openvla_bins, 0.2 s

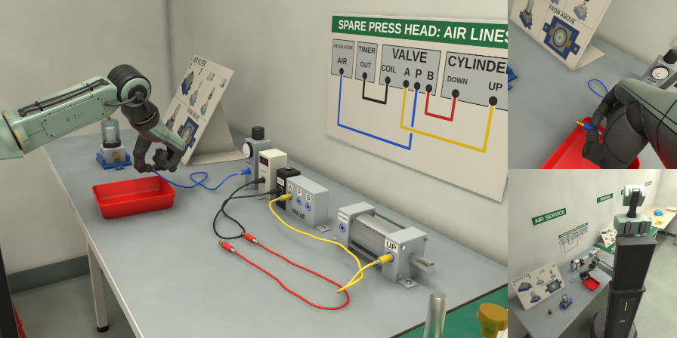R -245 9 1128, -32 84 43, 73 -7 68, 0, tips 22 44 128, 25 66 130, 8 54 76, -13 52 68. Base. Camera 455, 0 -94 -34

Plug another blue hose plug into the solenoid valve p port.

160 133 110 130 179 158 1 128 128 128 128 128 128 128 128 128 128 128 128 128 128 128
